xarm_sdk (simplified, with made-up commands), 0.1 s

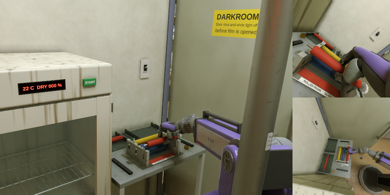R 683 -114 107, 38 6 -92, 90 18 39, 22, tips 15 26 122, 23 63 123, 6 63 123, -8 29 65, -16 31 56. Base. Camera -314 550 652, 84 -47 -26, -48 -88 5
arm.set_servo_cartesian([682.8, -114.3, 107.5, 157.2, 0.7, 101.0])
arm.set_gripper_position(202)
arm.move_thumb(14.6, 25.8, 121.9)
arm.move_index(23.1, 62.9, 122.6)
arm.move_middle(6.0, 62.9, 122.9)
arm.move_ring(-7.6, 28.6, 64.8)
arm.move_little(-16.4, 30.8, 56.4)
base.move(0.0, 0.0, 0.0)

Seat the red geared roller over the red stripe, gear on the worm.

arm.set_servo_cartesian([682.2, -113.9, 97.7, 157.2, 2.0, 100.5])
arm.set_gripper_position(65)
arm.move_thumb(17.0, 47.6, 114.5)
arm.move_index(21.9, 53.3, 120.0)
arm.move_middle(5.8, 52.4, 118.3)
arm.move_ring(-7.8, 29.0, 63.4)
arm.move_little(-16.6, 30.7, 57.9)
